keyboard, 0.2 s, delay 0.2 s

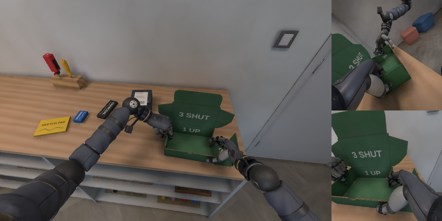R 192 565 330, -62 73 30, 36 -8 93, 78, tips 15 2 124, 23 94 125, 4 95 125, -13 92 121, -28 94 108. L 8 571 398, 27 96 -4, -94 27 21, 0, tips 16 -36 122, 17 -56 123, 7 -46 60, -10 -43 56, -22 -42 51. Base. Camera 622, 0 70 71, 100 0 0

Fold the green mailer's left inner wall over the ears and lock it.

R> d1 w2 x18 thumb 0 4 0 middle 0 3 -1 ring 0 -1 0 little 0 -2 0 L> r1 x1 thumb 0 -1 0 index 0 1 -1
